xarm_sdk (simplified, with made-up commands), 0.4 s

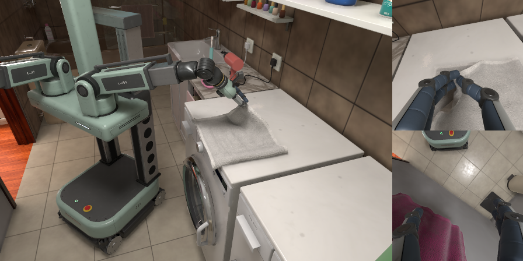R 664 85 927, 0 0 -100, 0 100 0, 126, tips 0 -75 146, 12 74 147, -12 74 147. L -213 753 980, -58 42 -69, 71 69 -17, 0, tips 0 5 145, 12 -4 147, -12 -9 148. Camera 695 1103 1497, -69 -44 -57, -54 84 1
right.set_servo_cartesian([663.8, 84.7, 927.4, -179.9, 0.0, 180.0])
right.set_gripper_position(850)
right.move_thumb(0.0, -74.9, 145.6)
right.move_index(11.5, 73.6, 146.7)
right.move_middle(-11.5, 73.6, 146.7)
left.set_servo_cartesian([-213.0, 752.8, 980.1, -165.9, -44.3, 124.3])
left.set_gripper_position(0)
left.move_thumb(0.0, 4.8, 145.3)
left.move_index(11.5, -4.2, 146.6)
left.move_middle(-11.5, -9.1, 148.0)

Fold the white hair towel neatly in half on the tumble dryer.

right.set_servo_cartesian([663.8, 84.6, 927.3, -179.9, 0.0, 180.0])
left.set_servo_cartesian([-265.5, 745.7, 954.8, -161.2, -51.1, 138.0])
left.set_gripper_position(1)
left.move_thumb(0.0, -27.5, 122.7)
left.move_index(11.5, 22.0, 130.8)
left.move_middle(-11.5, 20.9, 131.2)
